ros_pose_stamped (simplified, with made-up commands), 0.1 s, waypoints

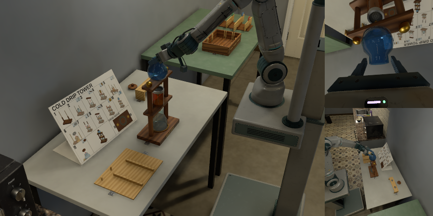R 546 174 401, 74 -29 -60, 37 93 0, 70. Base. Camera -68 1550 1167, 33 -76 -56, -92 -39 -1
pose: {position: {x: 0.5461, y: 0.1737, z: 0.4006}, orientation: {x: 0.168, y: 0.879, z: -0.083, w: 0.439}}
gripper: {position: 0.0701}
base: {forward: 0.0000, left: 0.0000, turn_left: 0.000}

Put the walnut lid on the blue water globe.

pose: {position: {x: 0.5219, y: 0.1798, z: 0.4206}, orientation: {x: 0.169, y: 0.879, z: -0.082, w: 0.439}}
base: {forward: 0.0005, left: 0.0000, turn_left: 0.000}
